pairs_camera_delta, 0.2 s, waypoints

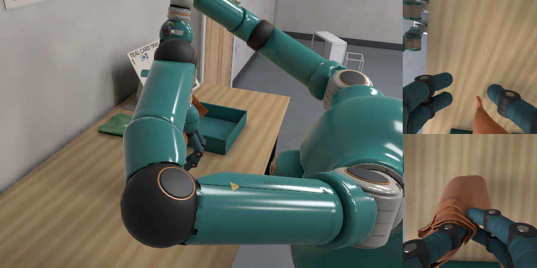R -83 -160 1030, -15 95 27, -96 -21 19, 0, tips 0 -8 146, 12 5 147, -12 6 147. L -53 52 794, -4 76 65, -98 -14 10, 36, tips 0 27 146, 12 -26 147, -12 -26 147. Base. Camera 1548, 3 -87 -48

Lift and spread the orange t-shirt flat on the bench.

R: position x=-6 y=+6 z=-6 rotation rx=-0.4 ry=+11.2 rz=+6.7 thumb thumb_x=+0 thumb_y=+33 thumb_z=-22 index index_x=+0 index_y=-27 index_z=-16 middle middle_x=+0 middle_y=-26 middle_z=-15 | L: position x=-11 y=-12 z=+10 rotation rx=+7.6 ry=-3.9 rz=-2.2 grip=+3 thumb thumb_x=+0 thumb_y=+1 thumb_z=+0 index index_x=+0 index_y=-2 index_z=+0 middle middle_x=+0 middle_y=-2 middle_z=+0 | base forward=+0 left=+0 turn_left=+0.0
